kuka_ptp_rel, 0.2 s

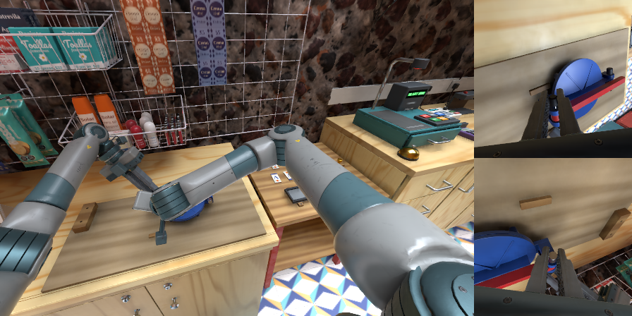R joints 84 24 -99 120 -149 77 -49, 647 12 82, 70 23 -68, 21 84 50, 15. L joints 70 4 -41 49 -106 106 21, 721 -2 85, -26 -44 -86, -21 -84 50, 15. Torso joints 694. Base. Camera 136 -41 584, 72 -38 -57, -47 -88 0

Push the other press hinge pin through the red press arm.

R: PTP_REL {A1 -0.08, A2 0.00, A3 -0.05, A4 -0.01, A5 -0.12, A6 -0.01, A7 0.03}
R: GRIP(0.2)
L: PTP_REL {A1 -0.41, A2 1.19, A3 -1.57, A4 2.27, A5 1.86, A6 -0.52, A7 1.40}
L: GRIP(0.0)
SET_torso({t1 0.9})
